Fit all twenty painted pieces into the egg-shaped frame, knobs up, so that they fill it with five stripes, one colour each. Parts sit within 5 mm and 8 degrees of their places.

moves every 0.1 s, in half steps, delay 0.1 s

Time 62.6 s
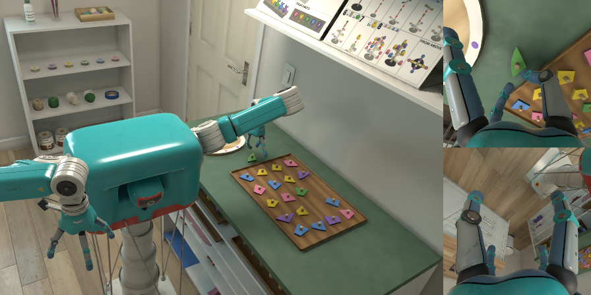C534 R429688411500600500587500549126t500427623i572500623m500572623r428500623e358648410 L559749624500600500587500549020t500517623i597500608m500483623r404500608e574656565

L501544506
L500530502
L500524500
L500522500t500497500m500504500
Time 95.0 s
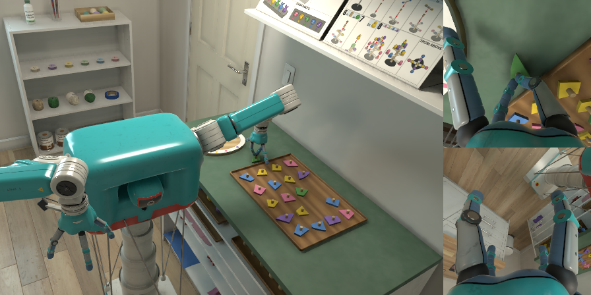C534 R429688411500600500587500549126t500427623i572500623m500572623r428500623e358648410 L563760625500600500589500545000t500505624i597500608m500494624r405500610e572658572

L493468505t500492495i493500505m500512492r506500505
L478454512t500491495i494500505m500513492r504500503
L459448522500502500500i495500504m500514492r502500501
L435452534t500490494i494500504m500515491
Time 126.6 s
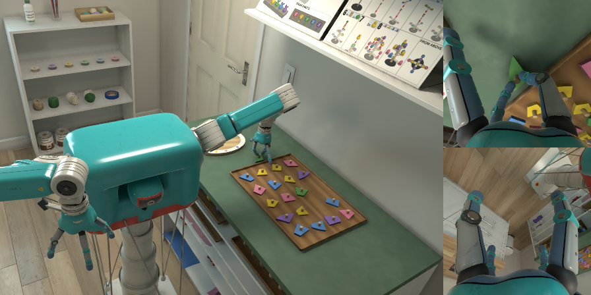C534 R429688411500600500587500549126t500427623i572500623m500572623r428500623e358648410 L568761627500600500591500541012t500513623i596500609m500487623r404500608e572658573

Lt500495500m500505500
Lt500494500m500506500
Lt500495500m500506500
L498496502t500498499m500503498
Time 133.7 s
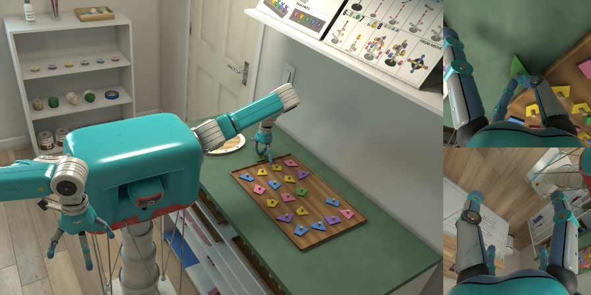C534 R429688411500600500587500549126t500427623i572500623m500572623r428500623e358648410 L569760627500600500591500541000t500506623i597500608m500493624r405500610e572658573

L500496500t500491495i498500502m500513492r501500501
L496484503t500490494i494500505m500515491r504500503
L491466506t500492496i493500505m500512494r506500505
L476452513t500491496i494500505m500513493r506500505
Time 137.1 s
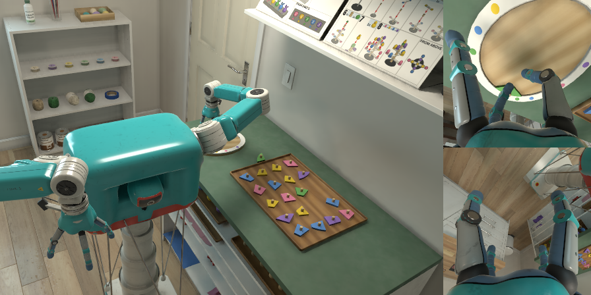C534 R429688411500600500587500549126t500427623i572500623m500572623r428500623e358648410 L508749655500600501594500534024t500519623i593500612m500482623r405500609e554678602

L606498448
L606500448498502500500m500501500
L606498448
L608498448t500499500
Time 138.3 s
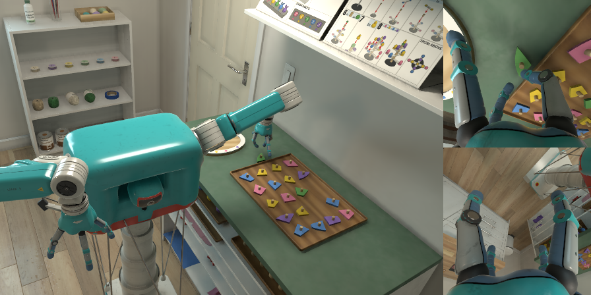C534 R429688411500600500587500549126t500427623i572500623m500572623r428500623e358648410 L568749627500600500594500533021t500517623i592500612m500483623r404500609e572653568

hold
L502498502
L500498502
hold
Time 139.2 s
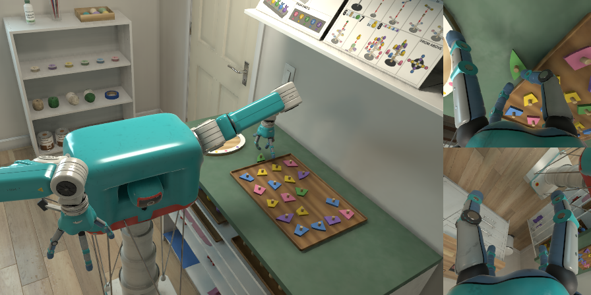C534 R429689411500600500587500549126t500427623i572500623m500572623r428500623e358648410 L570753627499600500591501542021t500517623i592500612m500483623r404500609e572655570

L500522500
L500522498t500496500i504500496m500504500
L500516500t500495500
L500506502t500495500m500505500
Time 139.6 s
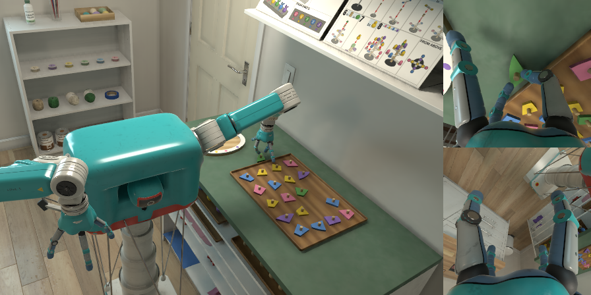C534 R429689411500600500587500549126t500427623i572500623m500572623r428500623e358648410 L570758628500600500589500545021t500517623i592500612m500483623r404500609e572658573

Lt500495500m500505500
Lt500495500m500505500
Lt500495500m500505500
Lt500495500m500505500
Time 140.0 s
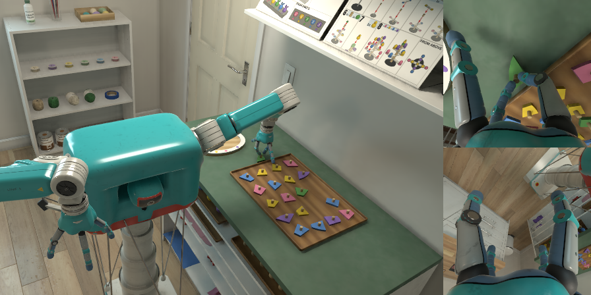C534 R429688411500600500587500549126t500427623i572500623m500572623r428500623e358648410 L570760628500600500589500545009t500510623i592500612m500488623r404500609e572658573

Lt500495500m500505500
Lt500495500m500506500
Lt500498499m500503498
Lt500495496i503500498m500509494r502500502
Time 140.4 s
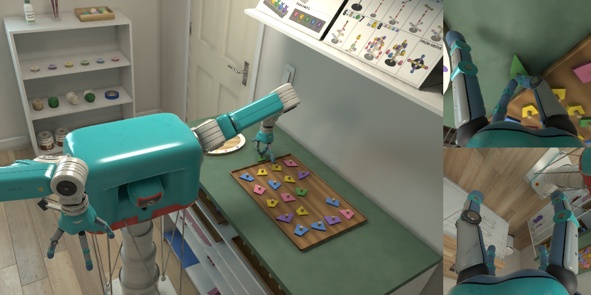C534 R429688411500600500587500549126t500427623i572500623m500572623r428500623e358648410 L570760628500600500589500545000t500505624i592500612m500493624r404500609e572658573

Lt500495497i501500499m500508496r505500504
L498492500t500495498i499500500m500507497
L494478503i498500502
L485462507i496500503r504500503
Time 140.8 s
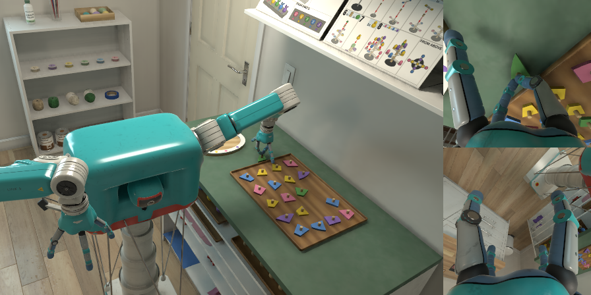C534 R429688411500600500587500549126t500427623i572500623m500572623r428500623e358648410 L570759628500600500589500545000t500504623i593500612m500494623r408500612e572658573

L470448514i495500504r504500503
L447446524i497500502r504500503
L423452536500502500500t500496498i498500502m500506497
L403464546500504500500i499500501
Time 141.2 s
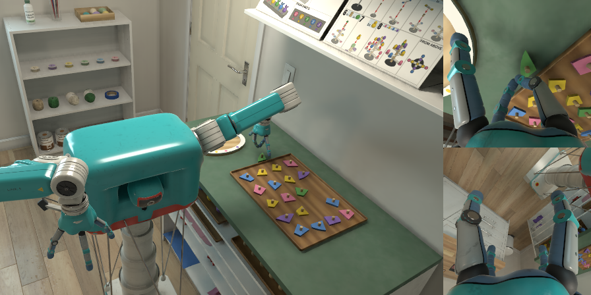C534 R429689411500600500587500549126t500427623i572500623m500572623r428500623e358648410 L564750631500600500589500545000t500504623i588500615m500494623r412500615e572656571

L389480551500504500500t500497498
L382492554500504500500i501500499
L380498557500504500500i502500498m500505497
L378498557500504500500i503500498
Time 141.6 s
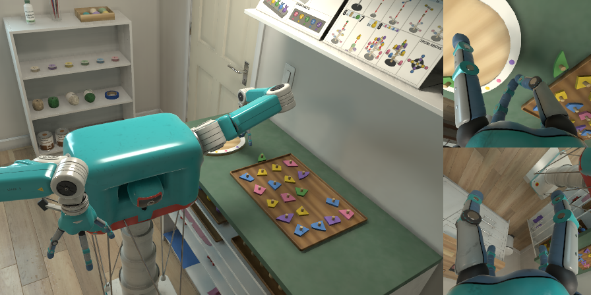C534 R429688411500600500587500549126t500427623i572500623m500572623r428500623e358648410 L541745641500600500591500542000t500504623i588500615m500494623r413500616e569662581

L380498555500504500500i499500500
L380500555500506500500i498500501
L380504555t500497498i498500501
L387510551500504500500i498500501
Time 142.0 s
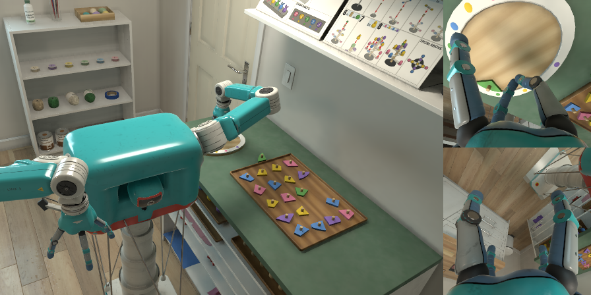C534 R429688411500600500587500549126t500427623i572500623m500572623r428500623e358648410 L515745653500600500592500539000t500504623i588500615m500494623r413500616e559674597

L404518544
L429526533
L451530523
L470526514t500497498m500504497
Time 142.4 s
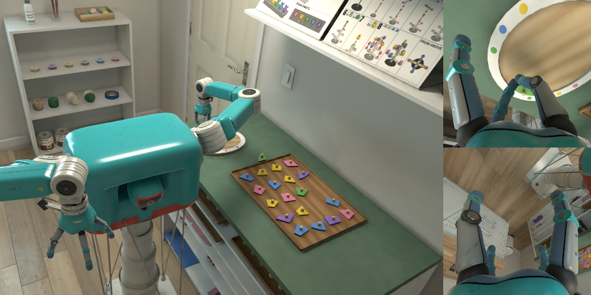C534 R429688411500600500587500549126t500427623i572500623m500572623r428500623e358648410 L496748661500600499593500537000t500504623i586500616m500494623r413500616e543684610

L485520507
L496512503
L500506500t500498498m500504498
hold
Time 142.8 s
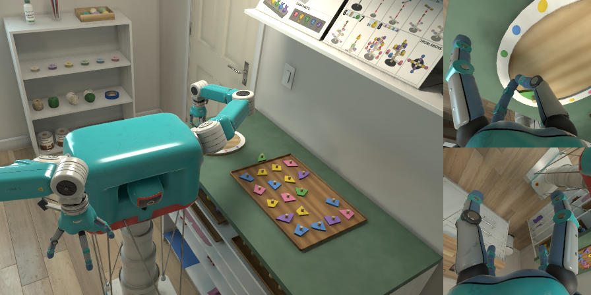C534 R429688411500600500587500549126t500427623i572500623m500572623r428500623e358648410 L490754664500600500593500537000t500504623i586500616m500494623r413500616e538687612

L500498500
hold
hold
L509488496500502502500
L523478490t500501500i502500499m500501499r499500499
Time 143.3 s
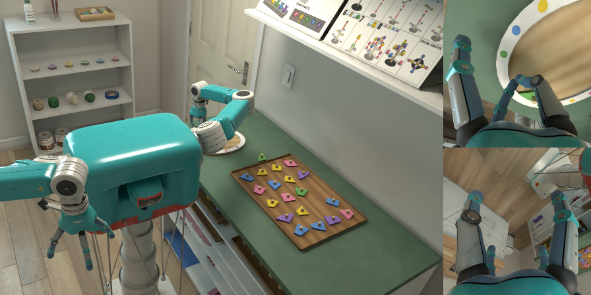C534 R429688411500600500587500549126t500427623i572500623m500572623r428500623e358648410 L490754664500600500593500537000t500505622i586500616m500494623r413500616e538687612

L541476480500504500500t500508500i506500496m500493500r494500496
L560478471500506500500t500513501i508500494m500487501r491500493
L578484461500510500500t500512501i508500494m500487501
L591490455500514500500
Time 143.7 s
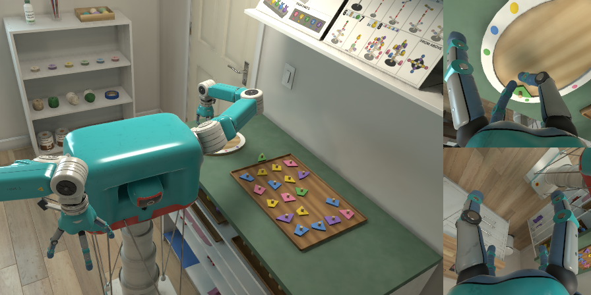C534 R429688411500600500587500549126t500427623i572500623m500572623r428500623e358648410 L501750659500600500594500534012t500514623i592500612m500488623r407500611e547682607

L602494449498516500500m500496500r497500497
L608496448498516500500i501500499m500499500
L608498448500518500500t500499500
L608500448500518500500t500499500r498500498
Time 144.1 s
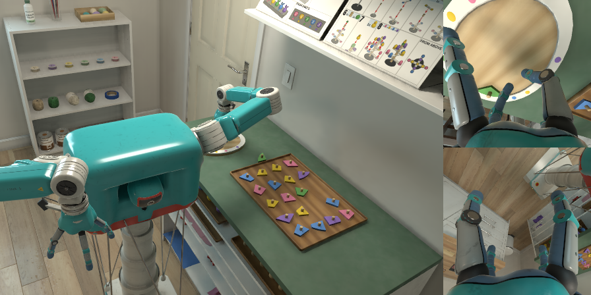C534 R429688411500600500587500549126t500427623i572500623m500572623r428500623e358648410 L520749649500600500597500524024t500519623i596500609m500482623r406500610e562673594

L610498447498518500500i501500499
L608498448498518500500t500499500m500501500
L610500447500518500500
L607504450500516500500
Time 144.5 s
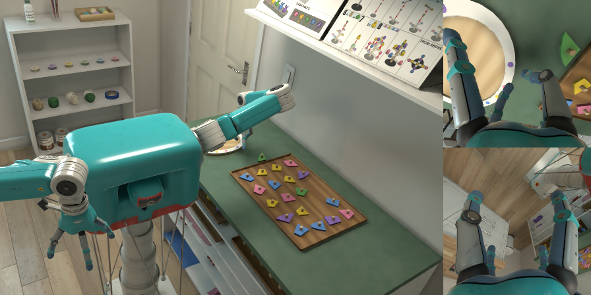C534 R429688411500600500587500549126t500427623i572500623m500572623r428500623e358648410 L547749637500600500600500508022t500517623i595500610m500482623r407500611e569661579

L594510456500512498500
L577514464500510498500r498500498
L556518473
L538518483500504500500
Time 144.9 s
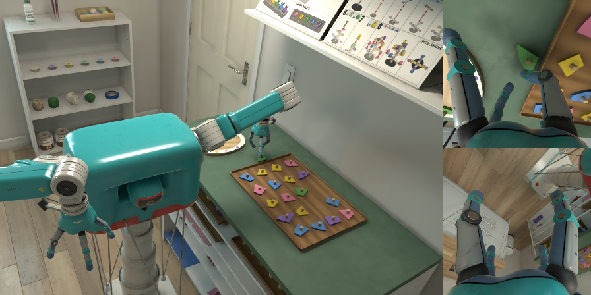C534 R429688411500600500587500549126t500427623i572500623m500572623r428500623e358648410 L566752628500600500600500499021t500517623i595500610m500483623r407500611e571655570

L521516492r498500498
L509510496
L502506500
L498502500r498500498
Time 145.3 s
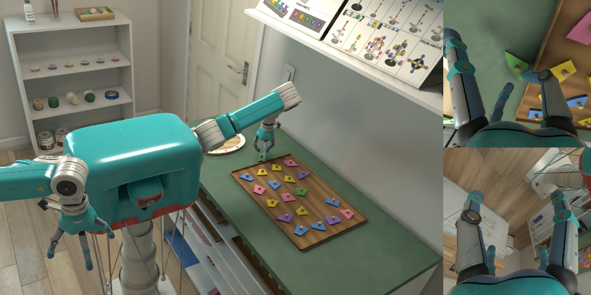C534 R429688411500600500587500549126t500427623i572500623m500572623r428500623e358648410 L570755626500600500600500498021t500517623i595500610m500483623r408500612e572655570

Lr496500496
hold
hold
L503504506
L506510509498498500500
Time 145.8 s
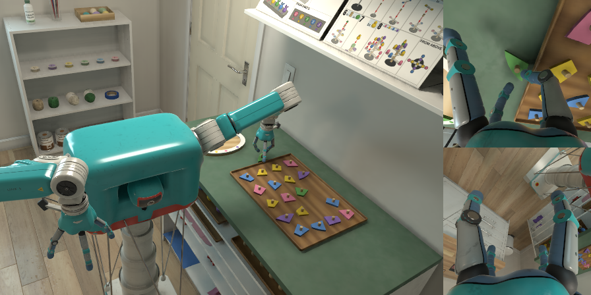C534 R429688411500600500587500549126t500427623i572500623m500572623r428500623e358648410 L570756626500600500600500498021t500517623i595500610m500483623r408500612e572655570

L503516506
L500520502
L500524500
L500522502t500495500m500504500
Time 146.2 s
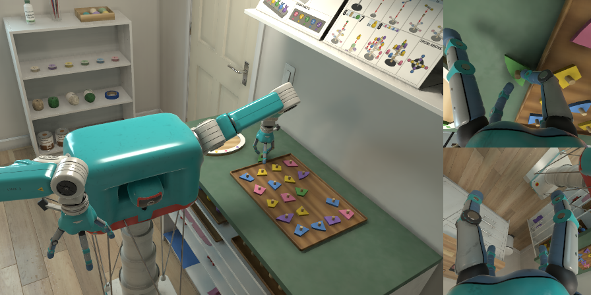C534 R429688411500600500587500549126t500427623i572500623m500572623r428500623e358648410 L570759627500600499600500499021t500517623i595500610m500483623r408500612e571657573

L500514502m500505500
L500506502t500495500
Lt500495500m500505500
Lt500495500m500505500
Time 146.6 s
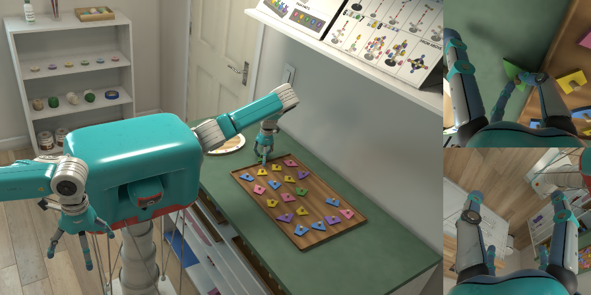C534 R429688411500600500587500549126t500427623i572500623m500572623r428500623e358648410 L570763627500600499600500499012t500512623i595500610m500487623r408500612e571659575

Lt500495500m500505500
Lt500497498i501500499m500505497
Lt500493495i499500501m500512493r498500498
Lt500488492i496500503m500518488r501500501
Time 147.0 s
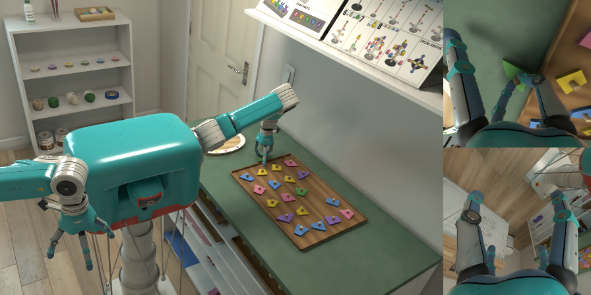C534 R429688411500600500587500549126t500427623i572500623m500572623r428500623e358648410 L571763627500600499600500499008t500510624i595500610m500488624r408500612e571659575

Lt500487492i494500505r503500503
L500494500i494500505r504500503
L498488500i495500504m500517490r504500503
L496474503i495500503r504500503
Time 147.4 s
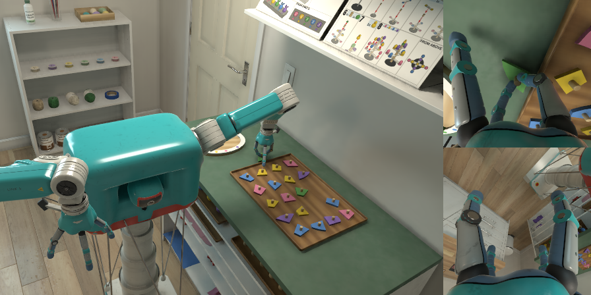C534 R429688411500600500587500549126t500427623i572500623m500572623r428500623e358648410 L571763627500600499600500499006t500509623i590500614m500490622r411500615e571659575

L491462506i496500503r504500502
L476450511
L457444518500502500500i496500502r501500501
L431446533i499500501r504500502
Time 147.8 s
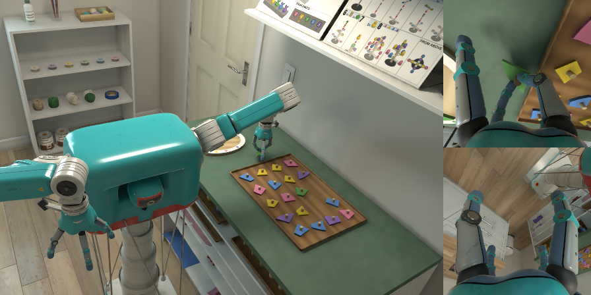C534 R429688411500600500587500549126t500427623i572500623m500572623r428500623e358648410 L567754629500600500600500499006t500509623i585500617m500490622r416500618e571656572

L408456543500504500500r505500503
L391474551500504500500i498500501r503500502
L382490554500504500500i499500500r503500501
L378496557500506502500
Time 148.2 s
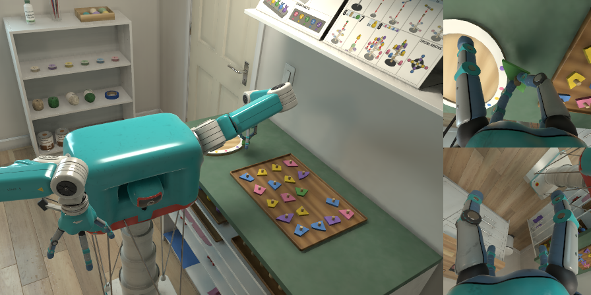C534 R429688411500600500587500549126t500427623i572500623m500572623r428500623e358648410 L546746638500600500600500496006t500509623i583500619m500490622r419500620e570658576

L379498559500506502500i498500501r501500500
L380498557500506500500i496500502r503500501
L380498557500506500500
L378502557500506500500
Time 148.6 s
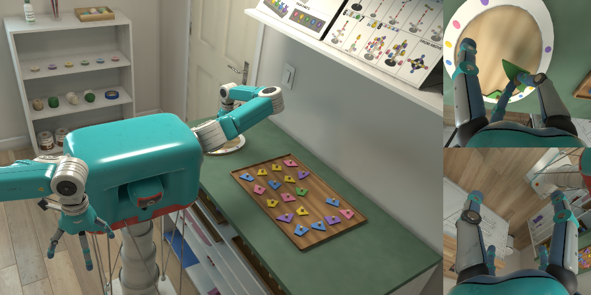C534 R429688411500600500587500549126t500427623i572500623m500572623r428500623e358648410 L520746650500600500600500492006t500509623i580500620m500490622r422500621e563671592

L384508554500504500500i497500501r502500501
L399518547502504500500
L419526537
L445530524i498500501
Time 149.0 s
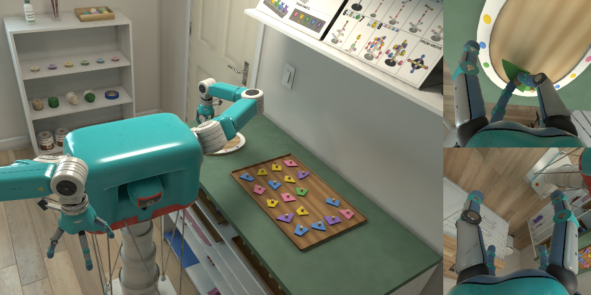C534 R429688411500600500587500549126t500427623i572500623m500572623r428500623e358648410 L497749660500600500599500488006t500509623i577500621m500490622r424500622e547682607

L466530516
L483524509
L494516503
L498508500
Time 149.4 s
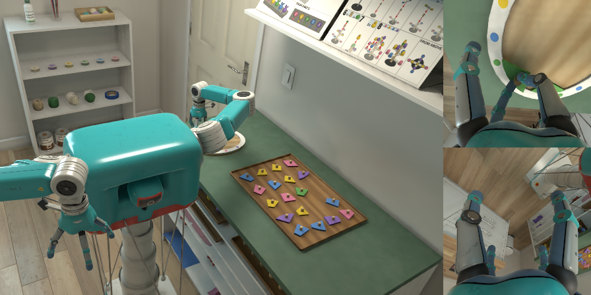C534 R429688411500600500587500549126t500427623i572500623m500572623r428500623e358648410 L490755664500600500599500488006t500509623i575500622m500490622r425500622e539687611

hold
hold
hold
L502504500500504500500
L502510502500508500500
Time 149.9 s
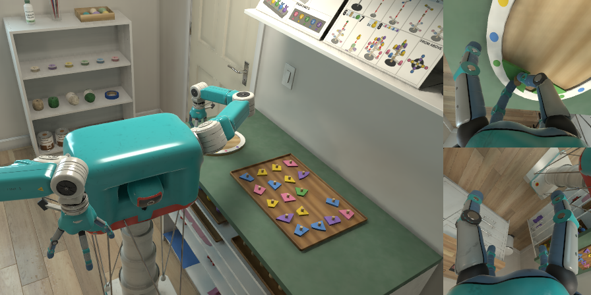C534 R429688411500600500587500549126t500427623i572500623m500572623r428500623e358648410 L490756664500600500599500488006t500509623i575500622m500490622r425500622e539688612

L500514502
L498514500
L496510501
L494504503
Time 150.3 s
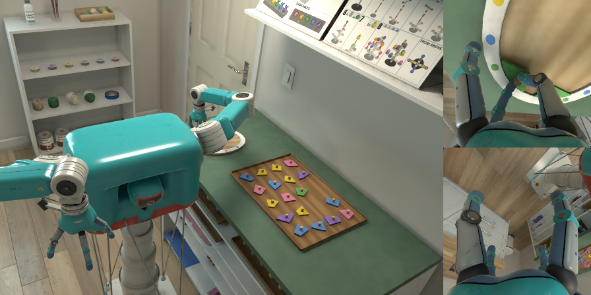C534 R429688411500600500587500549126t500427623i572500623m500572623r428500623e358648410 L490759664500600500599500485006t500509623i575500622m500490622r425500622e538689612

L496502503
L496500501
L498500500
L500500500
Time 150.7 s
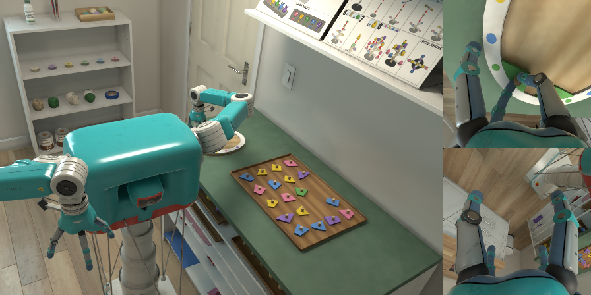C534 R429688411500600500587500549126t500427623i572500623m500572623r428500623e358648410 L489760664500600500599500485006t500509623i575500622m500490622r425500622e537690612

hold
L500500500
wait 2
Lt500494497m500509496
Lt500501500m500501500
Lt500502500m500499500
Lt500503500m500497500
Lt500503499m500497499
Lt500502500
